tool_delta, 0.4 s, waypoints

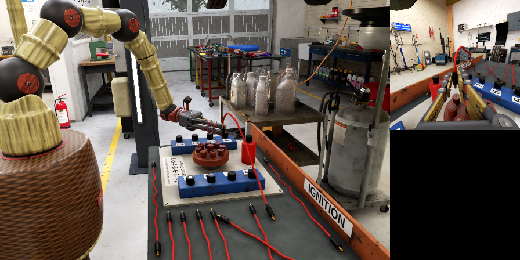R 82 384 1077, 76 7 -65, -65 0 -76, 14. Base. Camera 548, -1 34 94, 100 4 0

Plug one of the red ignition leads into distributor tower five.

R488502502500501500486 B500500500
